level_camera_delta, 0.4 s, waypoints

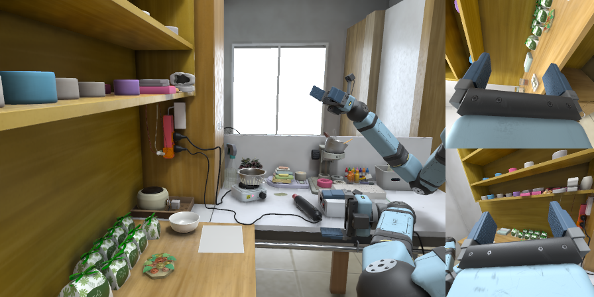R 353 25 1118, -85 -41 -32, -33 -4 94, 94. L 271 330 769, -98 3 18, 3 100 0, 94. Camera 535, 0 20 98, 100 0 0

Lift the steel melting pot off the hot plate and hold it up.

R425483536452501518500 L500500500
